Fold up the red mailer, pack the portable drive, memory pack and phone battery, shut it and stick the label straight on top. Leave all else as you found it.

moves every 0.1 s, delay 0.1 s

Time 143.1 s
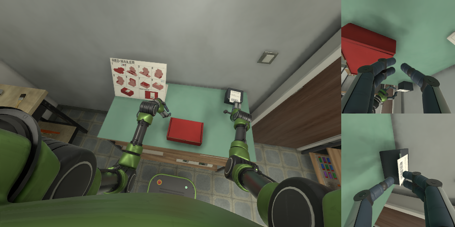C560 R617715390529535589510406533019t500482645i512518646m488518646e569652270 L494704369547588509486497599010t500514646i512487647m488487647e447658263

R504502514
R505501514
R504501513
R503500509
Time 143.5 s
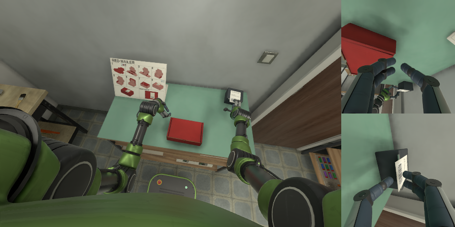C560 R619716395529534590510406532020t500481646i512518647m488518646e571649276 L494704369547588509486497599010t500514646i512487647m488487647e447658263

R501499504
hold
Rt500505500i500495500m500497501
Rt500506500m500496501
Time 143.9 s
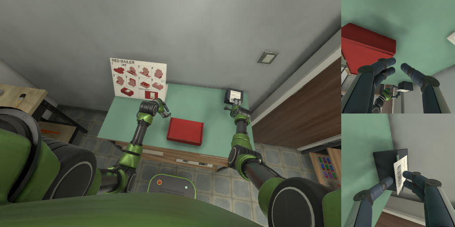C560 R619717397529534590510406532020t500481646i512518647m488518646e573647279 L494704369547588509486497599010t500514646i512487647m488487647e447658263

Ri500495500m500495500
Rt500506500i500494500m500494500
Rt500506500i500495500m500494500
Rt500506500i500494500m500495500
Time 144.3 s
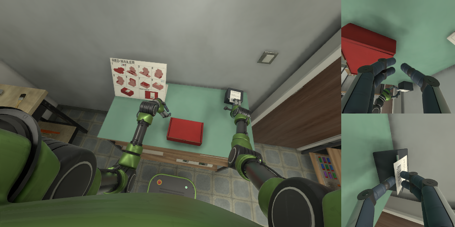C560 R619717397529534590510406532007t500488646i512512647m488512647e573647280 L494704369547588509486497599010t500514646i512487647m488487647e447658263

Rt500506500i500494500m500494500
Rt500502500i500497500m500497500
Rt500506497i500495498m500495498
Rt500512493i500491495m500491495
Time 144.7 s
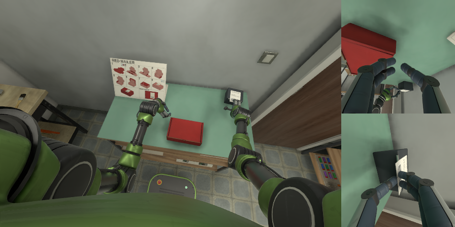C560 R619716397529534590510406532000t500492646i512508648m488509648e573647279 L494704369547588509486497599010t500514646i512487647m488487647e447658263

Rt500516491i500488494m500488494
Ri500488494
Ri500487494m500488494
hold
